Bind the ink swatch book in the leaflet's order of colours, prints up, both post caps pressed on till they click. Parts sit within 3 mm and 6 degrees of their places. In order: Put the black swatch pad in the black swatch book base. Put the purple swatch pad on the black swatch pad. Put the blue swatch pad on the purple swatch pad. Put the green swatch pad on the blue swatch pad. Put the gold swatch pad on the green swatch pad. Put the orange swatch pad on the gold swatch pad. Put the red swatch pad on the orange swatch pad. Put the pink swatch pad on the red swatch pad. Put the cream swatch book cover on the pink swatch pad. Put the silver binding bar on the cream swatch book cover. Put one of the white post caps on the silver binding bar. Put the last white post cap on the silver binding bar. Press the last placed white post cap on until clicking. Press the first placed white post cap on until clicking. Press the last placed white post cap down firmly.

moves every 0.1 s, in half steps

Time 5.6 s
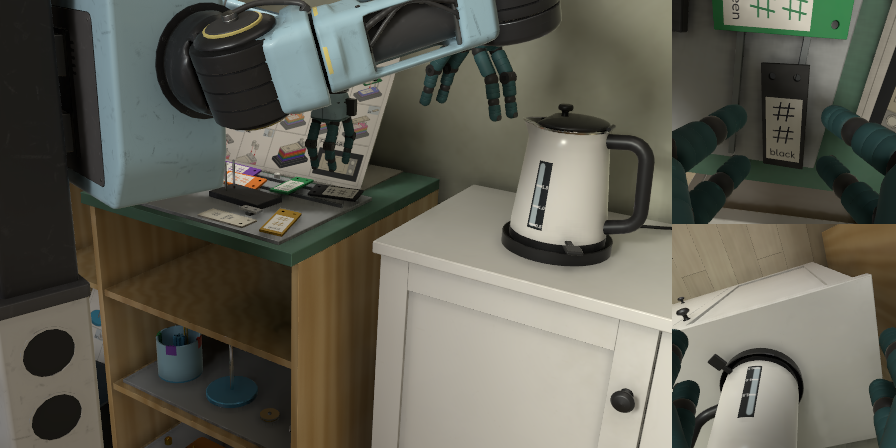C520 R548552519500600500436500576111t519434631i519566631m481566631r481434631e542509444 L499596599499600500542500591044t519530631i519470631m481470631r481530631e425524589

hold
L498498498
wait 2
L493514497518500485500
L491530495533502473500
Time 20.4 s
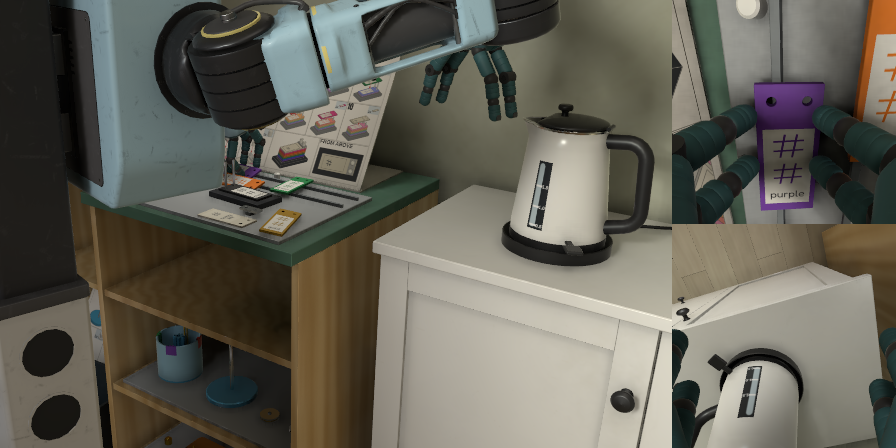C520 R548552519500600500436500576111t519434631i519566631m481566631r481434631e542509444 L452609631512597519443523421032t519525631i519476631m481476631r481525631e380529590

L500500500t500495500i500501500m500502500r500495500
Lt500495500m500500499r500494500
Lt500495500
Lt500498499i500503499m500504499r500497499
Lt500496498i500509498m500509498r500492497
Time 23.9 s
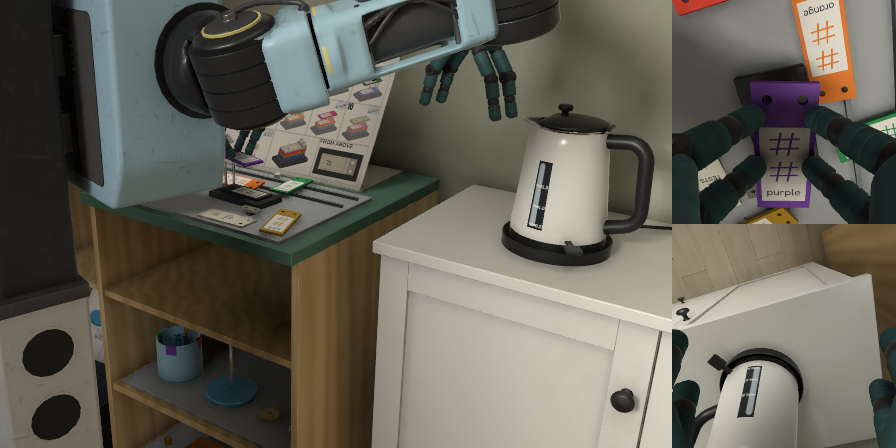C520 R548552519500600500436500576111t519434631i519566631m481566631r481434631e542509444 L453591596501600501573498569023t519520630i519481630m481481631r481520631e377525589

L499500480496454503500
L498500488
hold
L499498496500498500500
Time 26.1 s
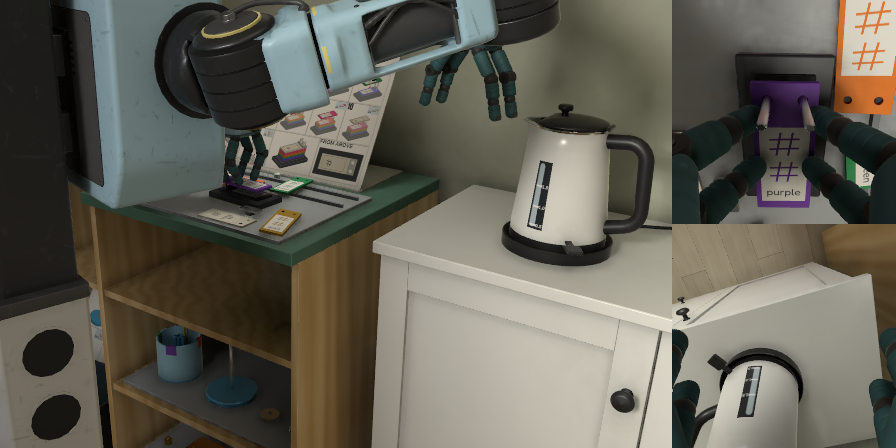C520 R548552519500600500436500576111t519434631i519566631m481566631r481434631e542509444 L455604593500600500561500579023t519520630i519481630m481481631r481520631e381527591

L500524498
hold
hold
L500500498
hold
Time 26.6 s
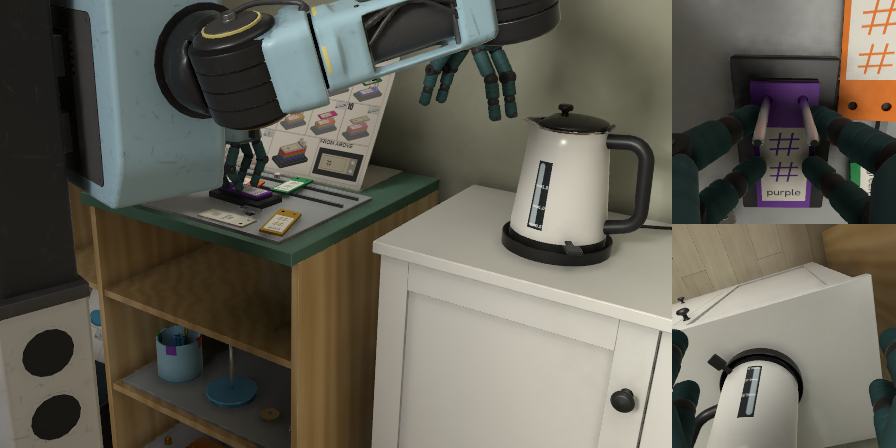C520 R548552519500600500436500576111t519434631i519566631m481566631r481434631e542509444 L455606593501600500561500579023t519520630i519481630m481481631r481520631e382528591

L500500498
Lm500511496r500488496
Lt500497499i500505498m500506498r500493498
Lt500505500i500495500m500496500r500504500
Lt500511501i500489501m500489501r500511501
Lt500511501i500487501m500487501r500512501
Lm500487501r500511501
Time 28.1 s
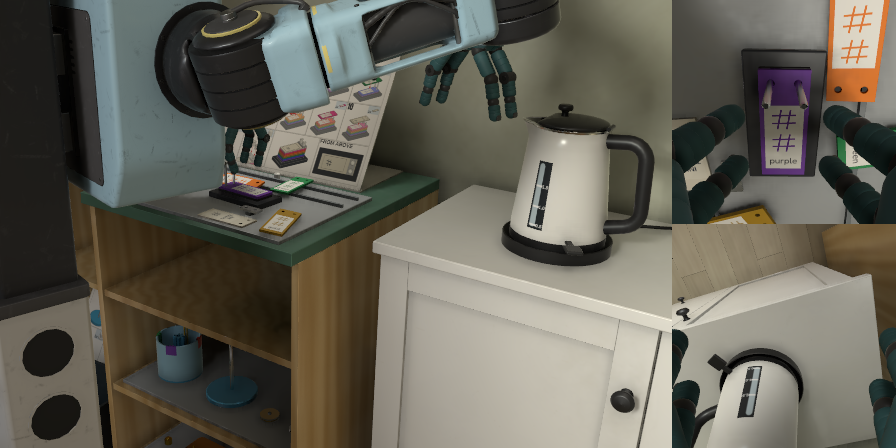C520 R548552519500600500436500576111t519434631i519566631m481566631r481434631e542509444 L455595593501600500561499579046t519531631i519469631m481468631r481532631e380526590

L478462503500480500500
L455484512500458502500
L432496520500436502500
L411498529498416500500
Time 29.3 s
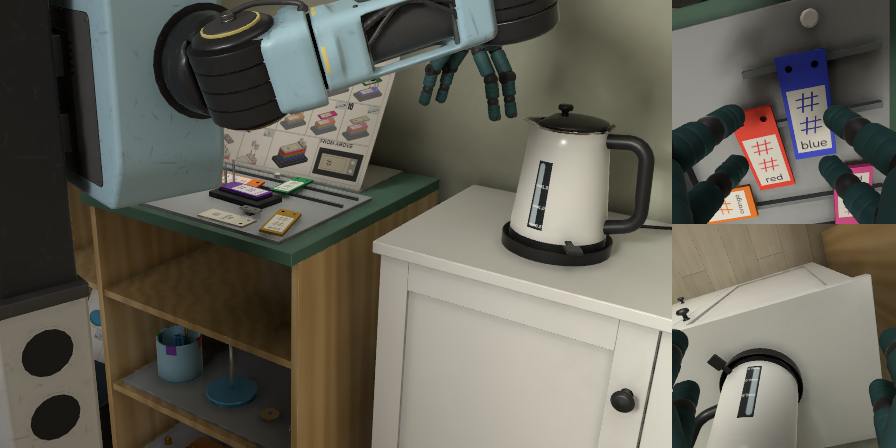C520 R548552519500600500436500576111t519434631i519566631m481566631r481434631e542509444 L414596606501600500433500574046t519531631i519469631m481469631r481532631e347537567

L451544513500454502500e485508478
L475528506500476502500
hold
L496502499500496500500
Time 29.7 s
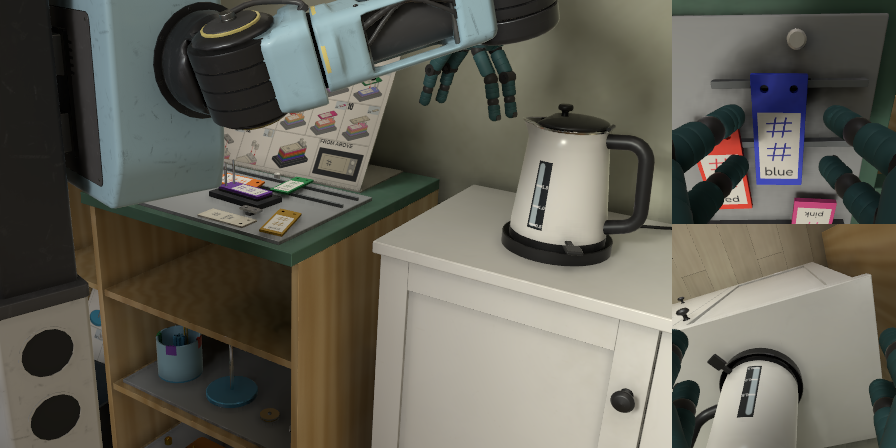C520 R548552519500600500436500576111t519434631i519566631m481566631r481434631e542509444 L407602608500600500419500558046t519531631i519469631m481469631r481532631e345538564

hold
hold
L502500498t500496500i500504500m500504500r500496500
L502504500t500496499i500505499m500506499r500494499
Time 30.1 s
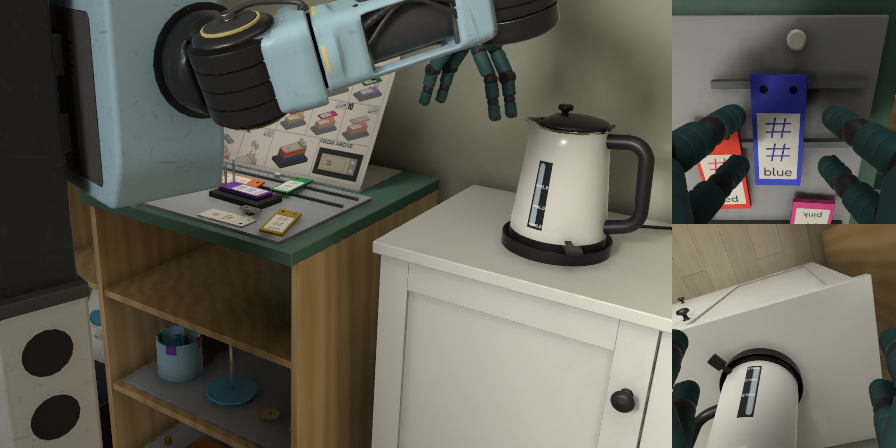C520 R548552519500600500436500576111t519434631i519566631m481566631r481434631e542509444 L407602608500600500418500558043t519529631i519470631m481470631r481530631e345538564

L502512500t500497500i500504500m500504500r500496500
L500518498502502500500t500497499i500505499m500505499r500495499
L500524498t500501500i500500501m500500501r500499500
L499526496t500500501m500499500
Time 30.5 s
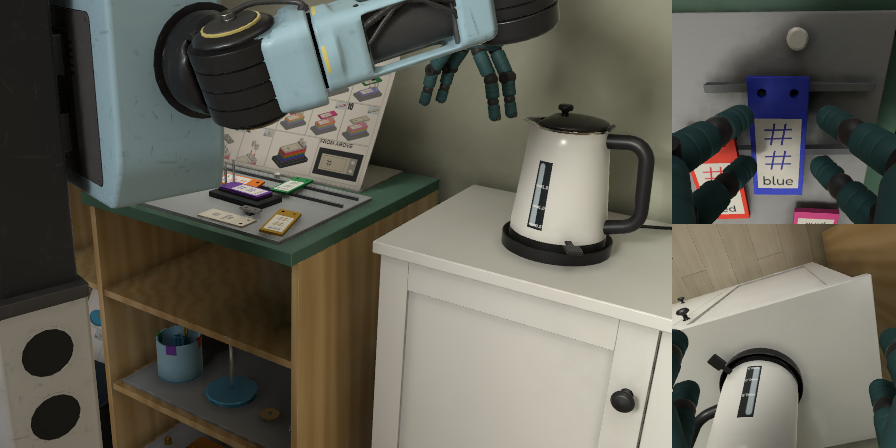C520 R548552519500600500436500576111t519434631i519566631m481566631r481434631e542509444 L407606608500600500419500558038t519527630i519474631m481474631r481526631e345537564

L500524498500500500500r500501500
L500518498t500499500
L500512498r500501500
hold
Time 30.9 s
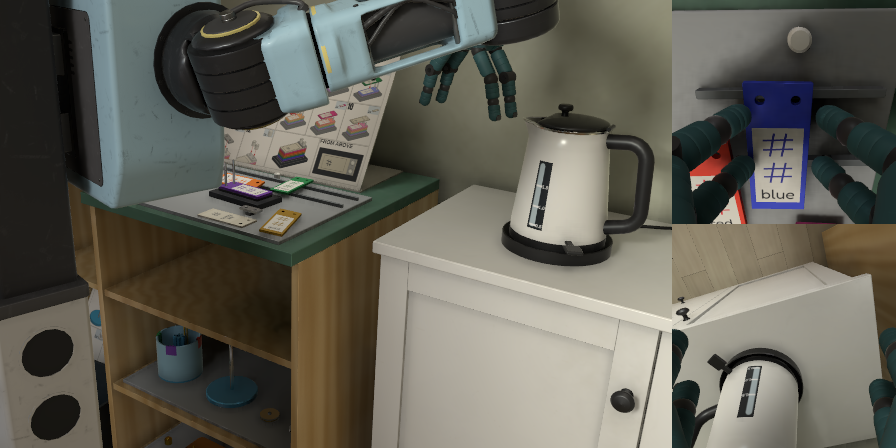C520 R548552519500600500436500576111t519434631i519566631m481566631r481434631e542509444 L407609608500600500419500558038t519527631i519472631m481473631r481527631e346537565

Li500501499
hold
hold
Lt500496500i500504500m500504500r500495500
hold
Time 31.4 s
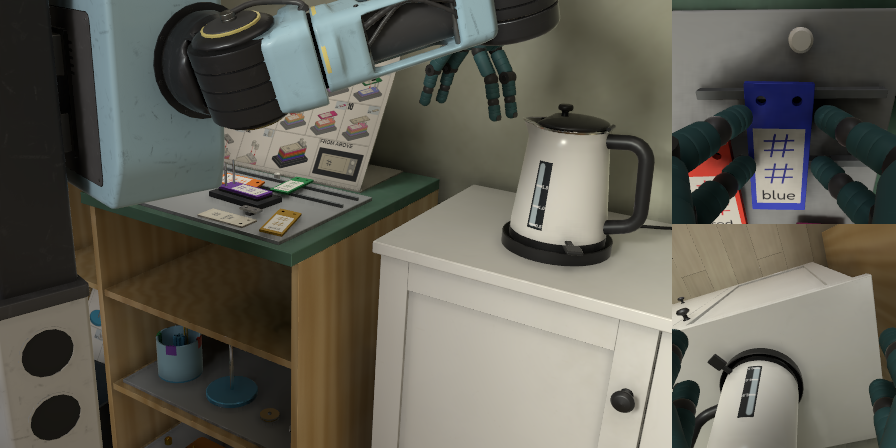C520 R548552519500600500436500576111t519434631i519566631m481566631r481434631e542509444 L408609608500600500419500558034t519525631i519474631m481474631r481525631e346537565

Lt500496500r500495500
Lt500501500i500504500m500504500r500495500
Lt500501500r500501500
Li500504500m500504500r500501500
Li500504500m500504500
Li500504500m500504500
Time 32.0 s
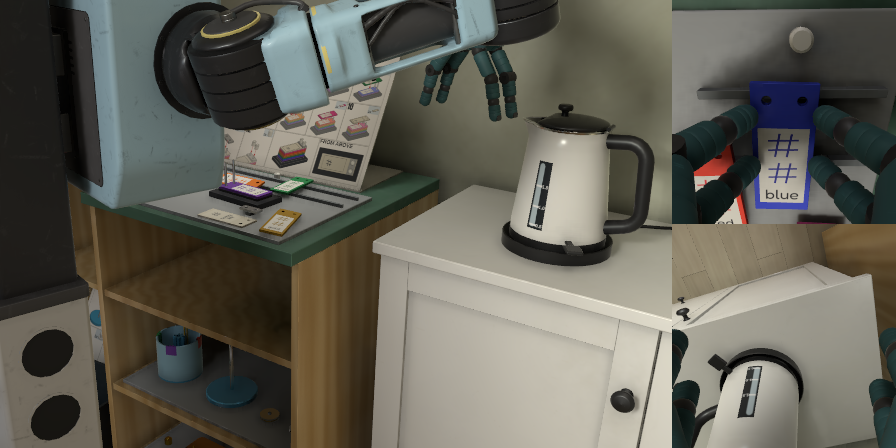C520 R548552519500600500436500576111t519434631i519566631m481566631r481434631e542509444 L408609608500600500419500558032t519525631i519477631m481477631r481524631e346537565

Li500505500m500505500
Lt500499500i500502500m500502500r500497500
Lt500495499i500507498m500507498r500492498
Lt500492498i500511497m500511497r500487497
Lt500491498i500512496m500512496r500486496
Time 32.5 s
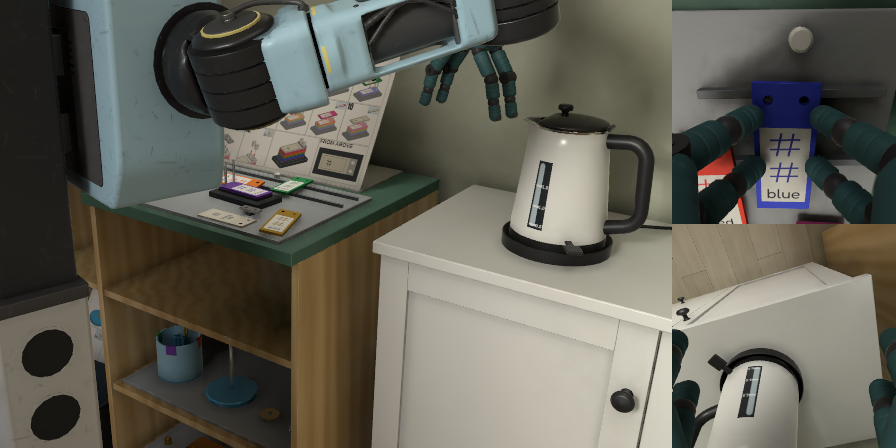C520 R548552519500600500436500576111t519434631i519566631m481566631r481434631e542509444 L408609608500600500419500558024t519522630i519481630m481481630r481520630e346537565

Lt500493498i500511496m500511496r500488496
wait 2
L498492498
L500478498
L505450495500506500500
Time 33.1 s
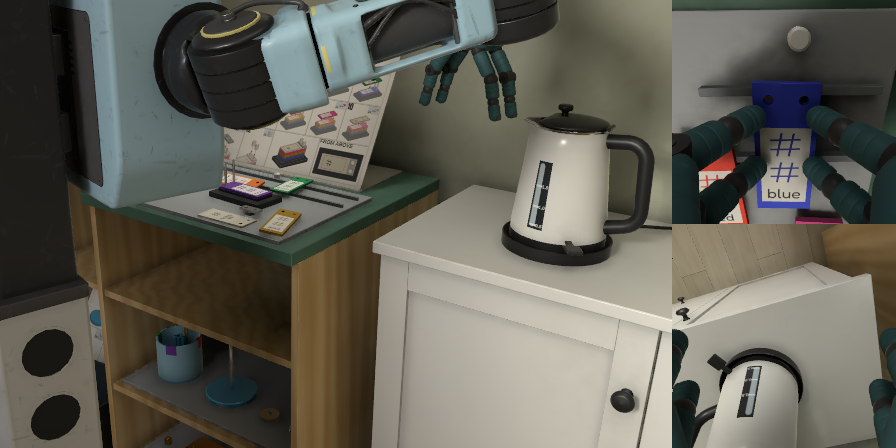C520 R548552520500600500436500576111t519434631i519566631m481566631r481434631e542509444 L407607608500600500419500558023t519521630i519481630m481481630r481520630e346537565

L513428492500514500500e500502500
L534418485500536500500e512502514
L556424480500558500500
L579442475500580502500
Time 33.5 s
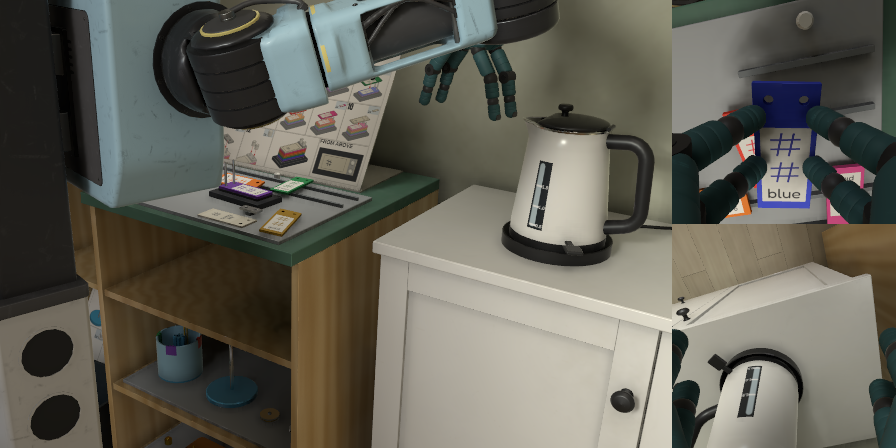C520 R548551519500600500436500576111t519434631i519566631m481566631r481434631e542509444 L414594606500600500435500576023t519521630i519481630m481481630r481520630e347537566

L593466469500594502500
L600482466500602500500
L602492465500606500500
L602496465500606500500
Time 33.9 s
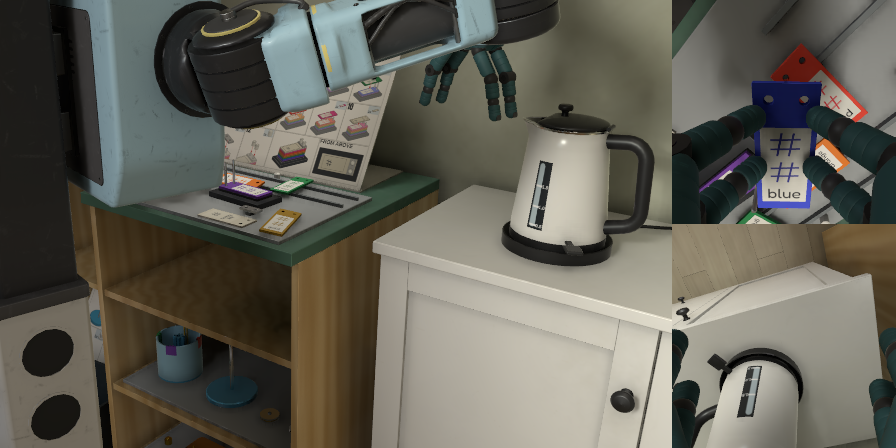C520 R548552519500600500436500576111t519434631i519566631m481566631r481434631e542509444 L432591601499600501491499600023t519521630i519481630m481481630r481520630e357532577

L602498465500604500500
L598500466500600498500
L589500469500592498500
L569498476500572498500
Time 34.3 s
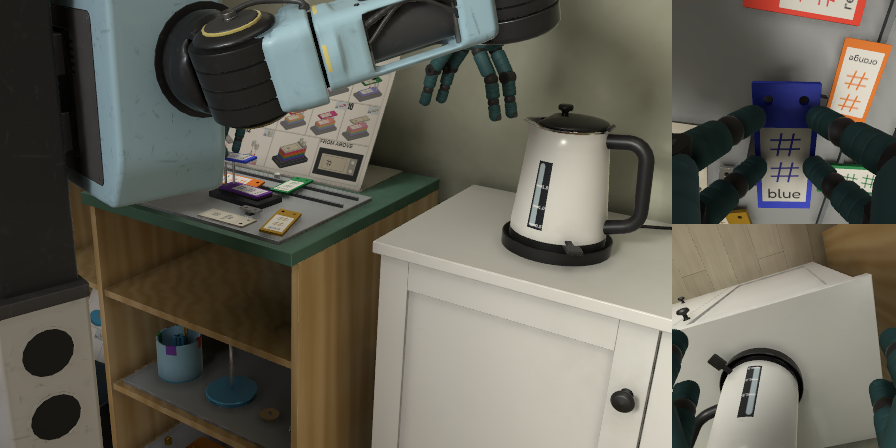C520 R548552519500600500436500576111t519434631i519566631m481566631r481434631e542509444 L448591596499600501548500588023t519521630i519481630m481481630r481520630e371527587

L546498481500548498500
L525498488500526498500e525488509
L509500495
hold
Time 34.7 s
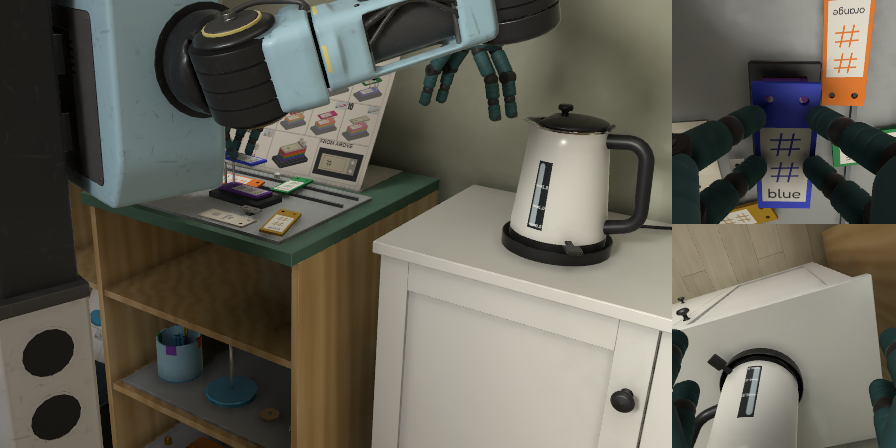C520 R548552519500600500436500576111t519434631i519566631m481566631r481434631e542509444 L453591594500600500562500579023t519521630i519481630m481481630r481520630e377525589

hold
hold
L503500493
L509502489500498500500
L512502486
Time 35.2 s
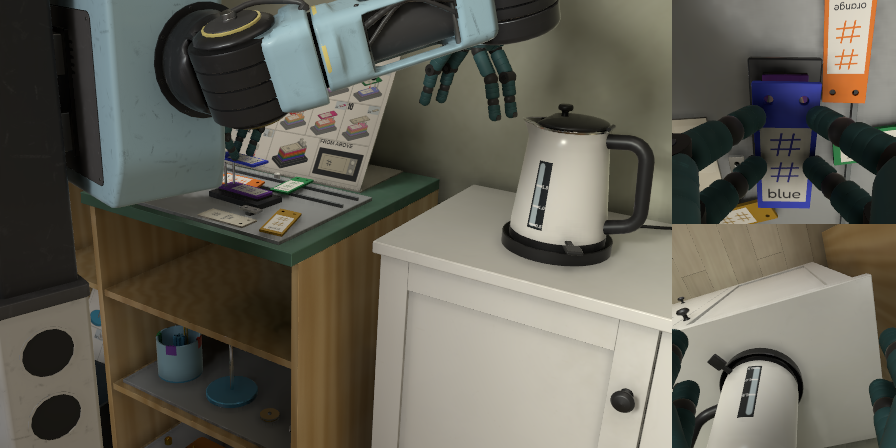C520 R548552519500600500436500576111t519434631i519566631m481566631r481434631e542509444 L454591594500600500561500579023t519521630i519481630m481481630r481520630e378525589

L512504486
L509504491
L503506493
L500506498
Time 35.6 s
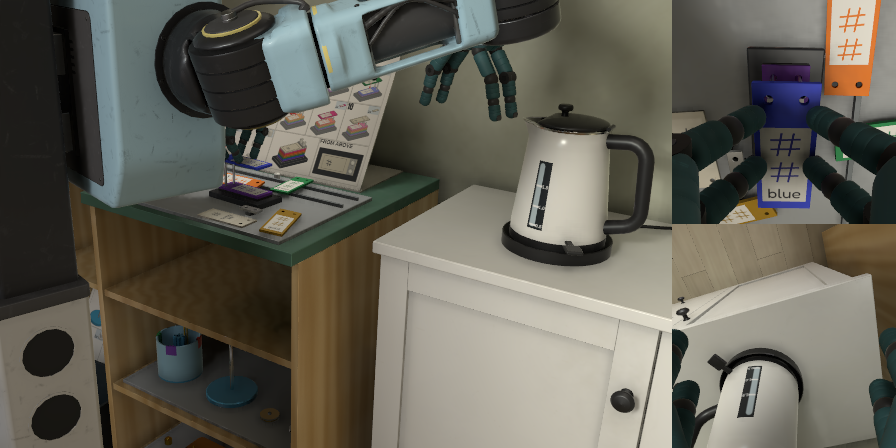C520 R548552519500600500436500576111t519434631i519566631m481566631r481434631e542509444 L455592592500600500561500579023t519521630i519481630m481481630r481520630e380525590

L500506498
L500508498
L500512498
L498524498
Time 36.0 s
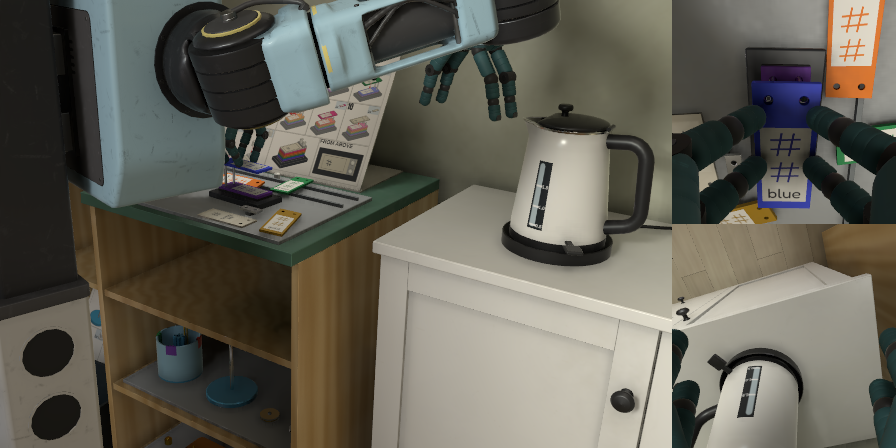C520 R548552519500600500436500576111t519434631i519566631m481566631r481434631e542509444 L455594592500600500561500579023t519521630i519481630m481481630r481520630e380525590

L498538498
L498548498
L500550498
L500538498
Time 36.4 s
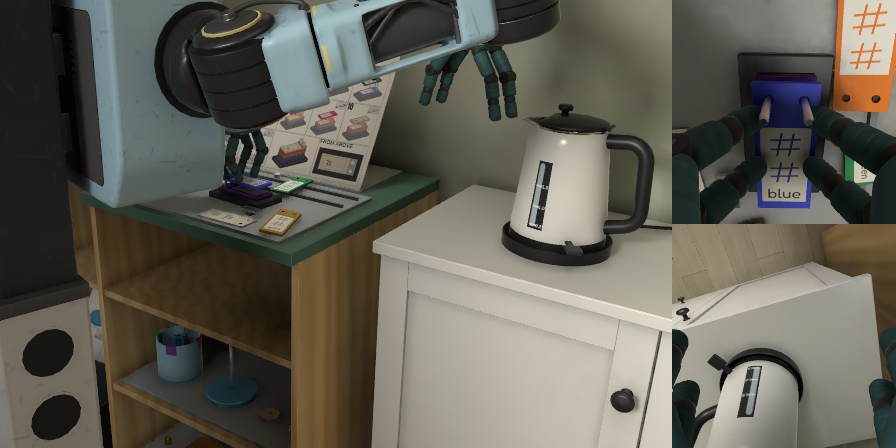C520 R548552519500600500436500576111t519434631i519566631m481566631r481434631e542509444 L455602592500600500561500579023t519521630i519481630m481481630r481520630e381527590

L500524498
L500510498
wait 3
Lt500495499i500509497m500509497r500490497
Lt500502500i500500499m500500499r500499499
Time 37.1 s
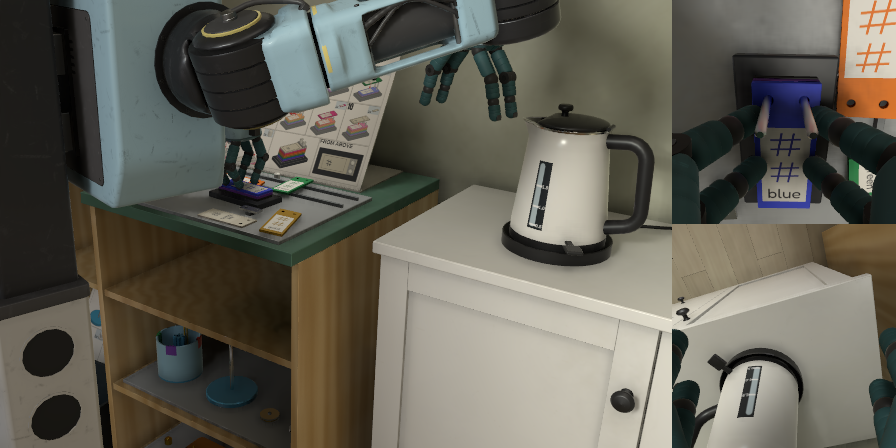C520 R548552519500600500436500576111t519434631i519566631m481566631r481434631e542509444 L455605592500600500561500579023t519521630i519481630m481481630r481521630e382528591

Lt500509501i500489501m500490501r500509501
Lt500512501i500486501m500486501r500512501
Li500487501m500487501r500512501
Lr500507500
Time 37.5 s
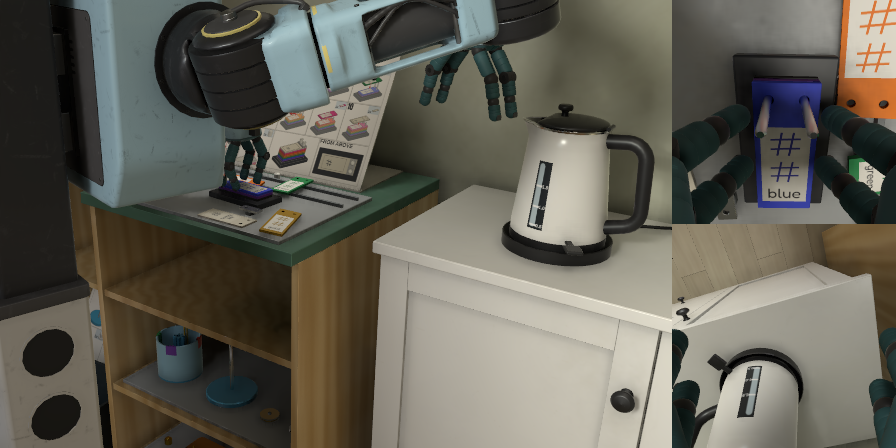C520 R548552519500600500436500576111t519434631i519566631m481566631r481434631e542509444 L455605592500600500561500579045t519531631i519470631m481470631r481530631e382528591

hold
hold
L498488498
L498468498
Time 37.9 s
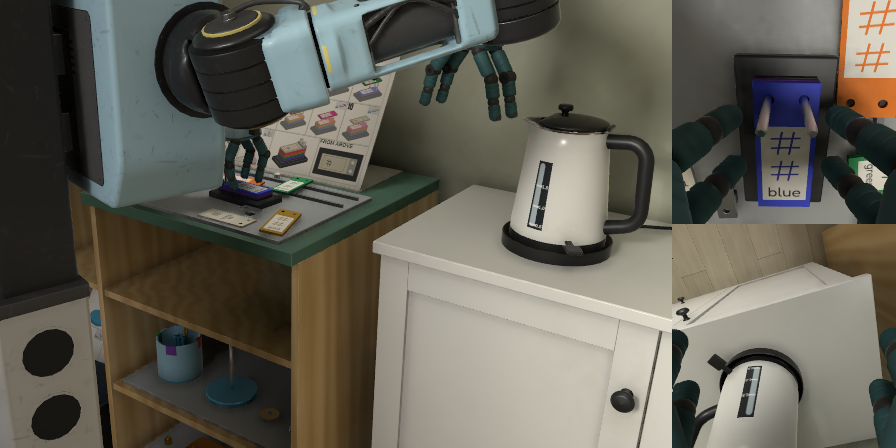C520 R548552519500600500436500576111t519434631i519566631m481566631r481434631e542509444 L455604592500600500561500579049t519533631i519467631m481467631r481533631e382527591

L500444498
L500426498500502500500
L506432501500510502500
L515456508500522502500e517482504
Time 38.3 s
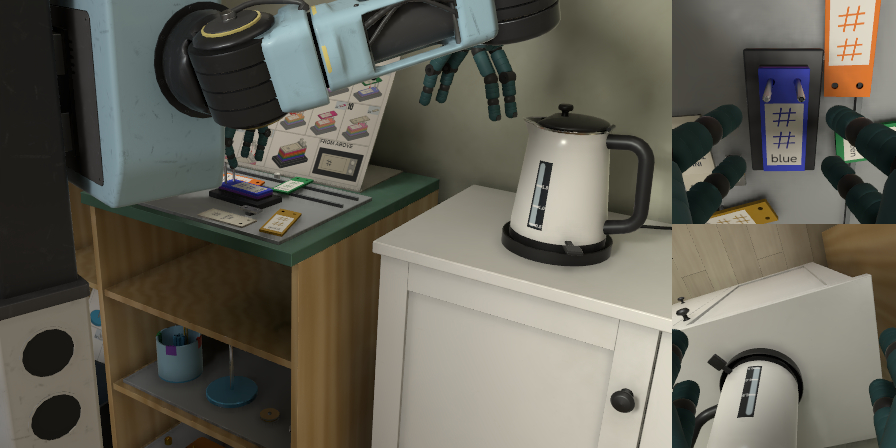C520 R548552519500600500436500576111t519434631i519566631m481566631r481434631e542509444 L455594593500600501562500578050t519533631i519467631m481467631r481533631e380526590

L531480520500544502500e538480509
L547494534500568500500
L558496542500586500500
L565498547500596500500
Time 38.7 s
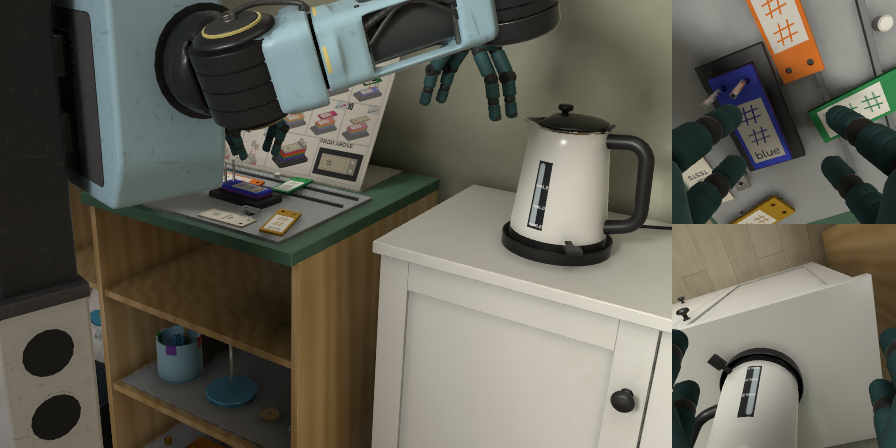C520 R548552519500600500436500576111t519434631i519566631m481566631r481434631e542509444 L464591599499600500589501545050t519533631i519467631m481467631r481533631e388523592

L570502549500600498500
L571506548502604498500
L570524549502602498500
L565548545502596498500
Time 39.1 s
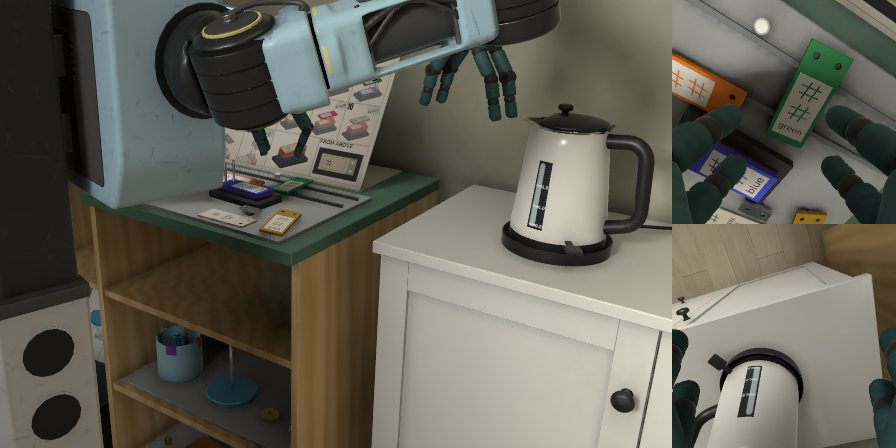C520 R548552519500600500436500576111t519434631i519566631m481566631r481434631e542509444 L476594608499600499599501486050t519533631i519467631m481467631r481533631e401523593

L554562539502580498500
L538558529502558498500
L523540517502536498500
hold
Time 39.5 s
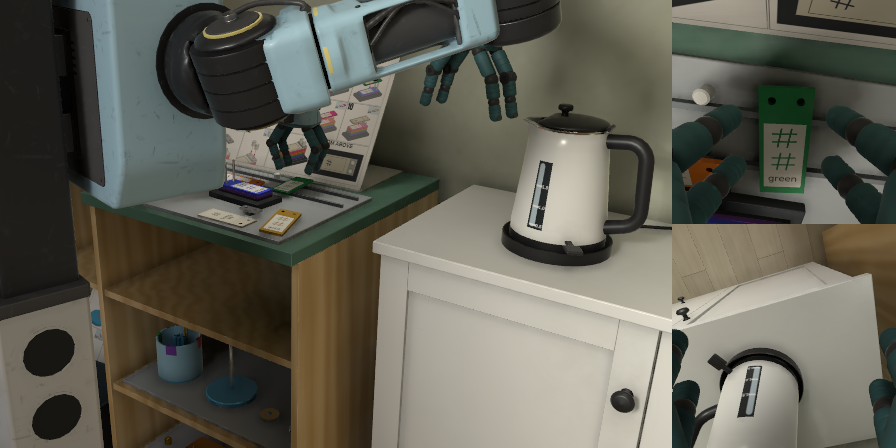C520 R548552519500600500436500576111t519434631i519566631m481566631r481434631e542509444 L483603613499600499589500454050t519533631i519467631m481467631r481533631e411528592

L502508500
hold
L500500498502500498500
hold
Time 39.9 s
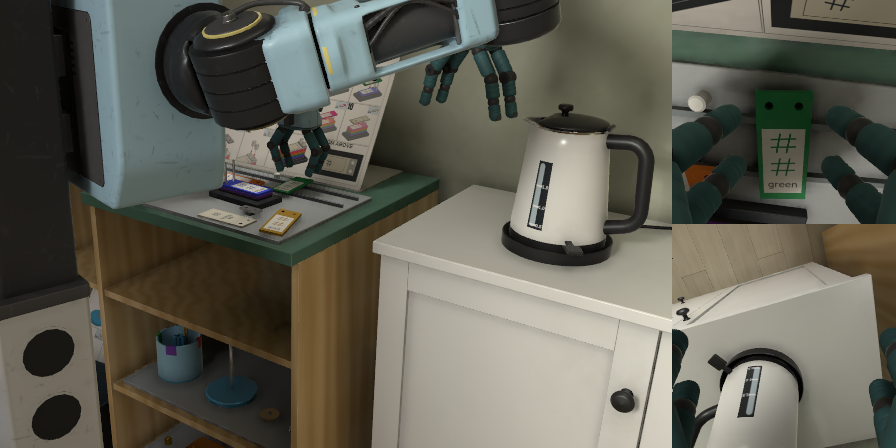C520 R548552519500600500436500576111t519434631i519566631m481566631r481434631e542509444 L483604613500600500588500452050t519533631i519467631m481467631r481533631e412528592

hold
hold
L498510498
L498520498e512506500
L498530498e514506500
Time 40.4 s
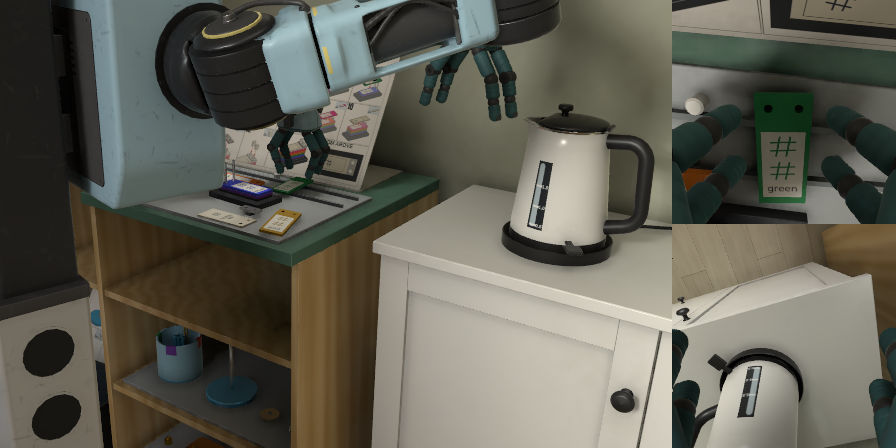C520 R548552519500600500436500576111t519434631i519566631m481566631r481434631e542509444 L483605613500600500588500452050t519533631i519467631m481467631r481533631e412529592

L498530498
L498526498
L500520498
hold
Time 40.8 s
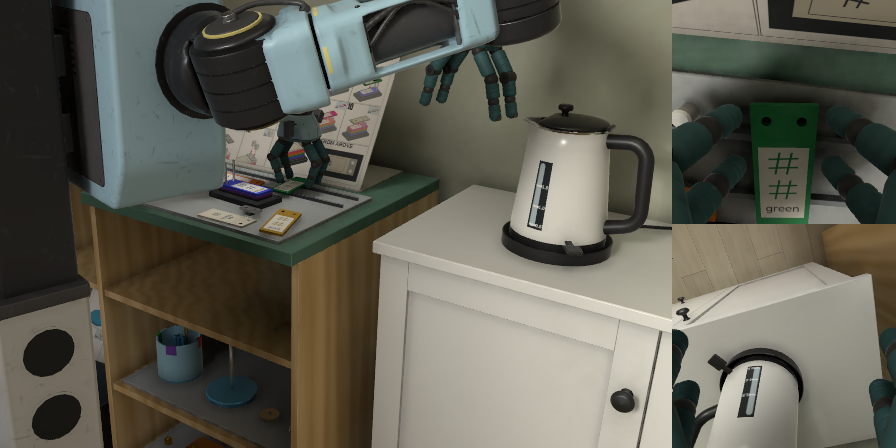C520 R548552519500600500436500576111t519434631i519566631m481566631r481434631e542509444 L483610613500600500588500453050t519533631i519467631m481467631r481533631e413530592

hold
L498500498
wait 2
Lt500495500i500505500m500505500r500495500
hold
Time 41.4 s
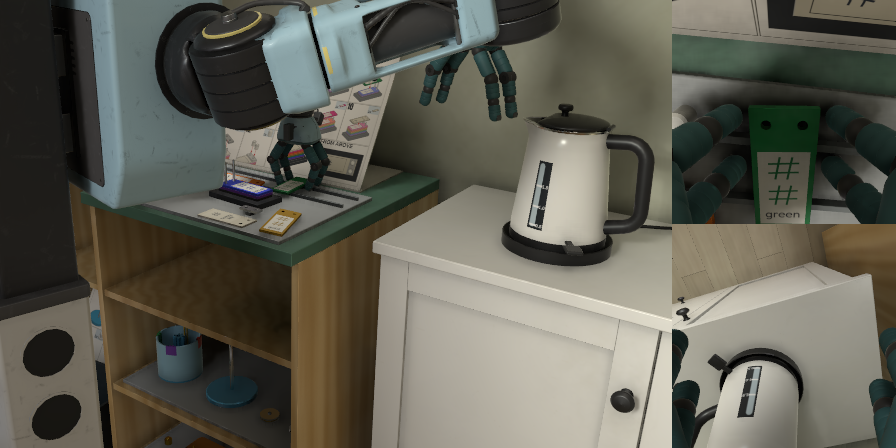C520 R548552519500600500436500576111t519434631i519566631m481566631r481434631e542509444 L483611613500600500588500452048t519532631i519468631m481468631r481533631e413530592

Lt500495500i500505500m500505500r500495500
Lt500495500i500505500m500505500r500495500
Lt500495500i500505500m500505500r500495500
Lt500499500i500501500m500501500r500499500
Lt500494499i500510498m500509498r500491498
Lt500488497i500519495m500518495r500482495
Lt500484495i500525492m500524492r500476492
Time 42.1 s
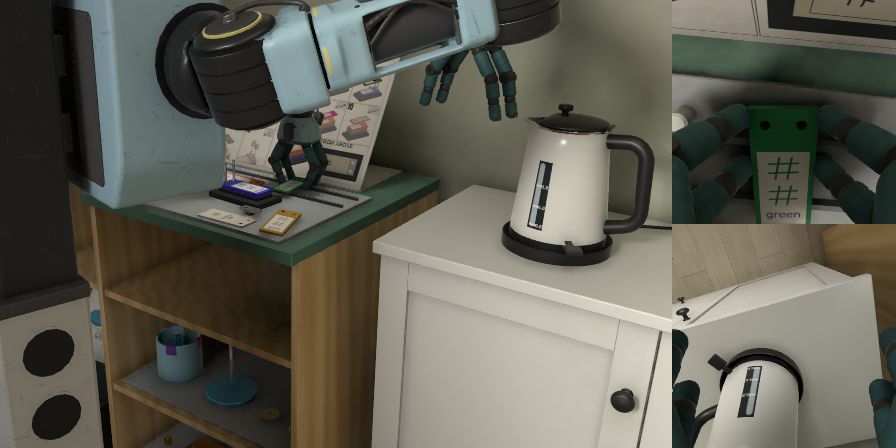C520 R548552519500600500436500576111t519434631i519566631m481566631r481434631e542509444 L483611613500600500588500452038t519526631i519472631m481473631r481527631e413530592

hold
L497488496
L497470496
L493442493500492500500
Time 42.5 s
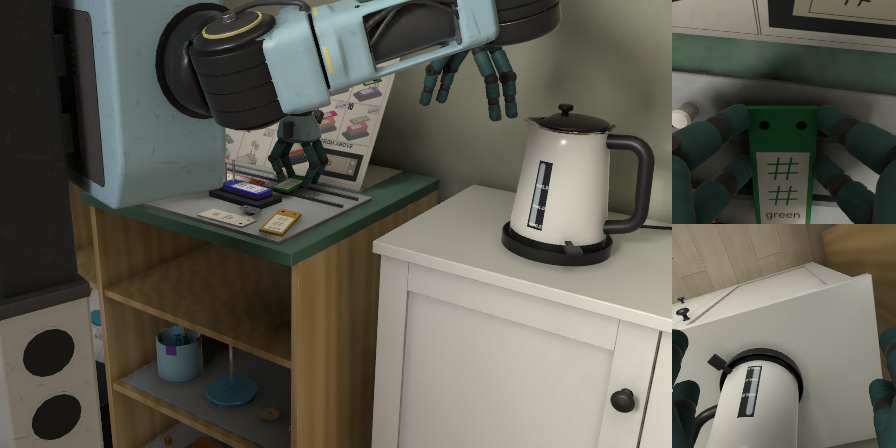C520 R548552519500600500436500576111t519434631i519566631m481566631r481434631e542509444 L483610613500600500588500452036t519525631i519473631m481473631r481526631e413530592

L484412488500480500500
L469402480500460500500
L451414471500438500500
L436440463498418502500
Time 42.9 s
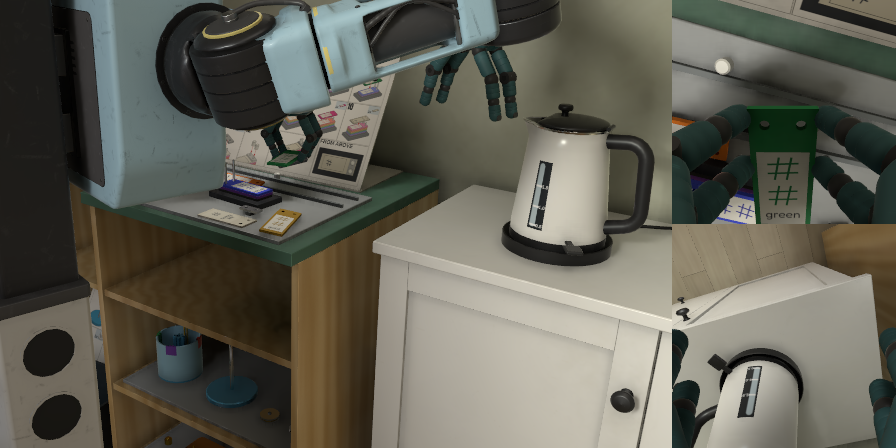C520 R548552519500600500436500576111t519434631i519566631m481566631r481434631e542509444 L480596611501600501594499466036t519525631i519473631m481473631r481526631e404524593

L427468456498406502500
L425488452498402500500
L425498452498400500500
L425500452498402500500e432504489
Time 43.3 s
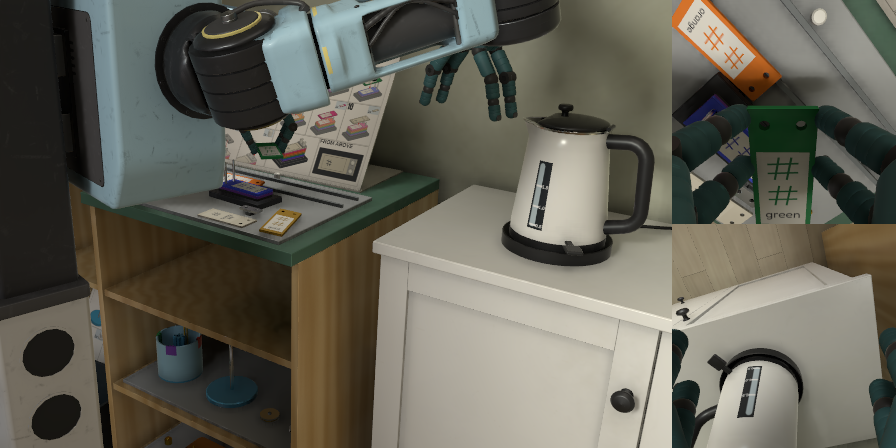C520 R548552519500600500436500576111t519434631i519566631m481566631r481434631e542509444 L468590604501600501598499521036t519525631i519473631m481473631r481526631e390523592

L427500454496404501500e431504485
L438500460496416501500
L451504469498434502500
L467508478498456502500
